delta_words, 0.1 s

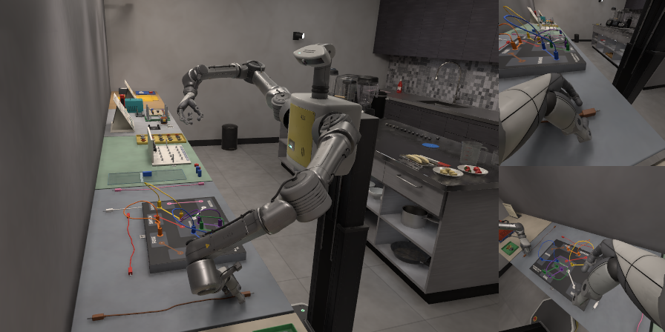R -228 358 1664, 57 73 -39, -77 31 -56, 14, tips 16 29 122, 18 72 124, 7 47 80, -11 44 71. L 6 744 977, 59 79 18, 29 0 -96, 16, tips 16 -28 122, 18 -73 124, 7 -47 80, -11 -44 71. Base. Camera 759, 1 32 95, 100 -4 0

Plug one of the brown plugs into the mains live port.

R right 0t499500500i500500500m500500499r500500499 L right 9 down 10 away 3 tipaway 0 close 6t501497500i501505500m500500499r500500500 B500500500
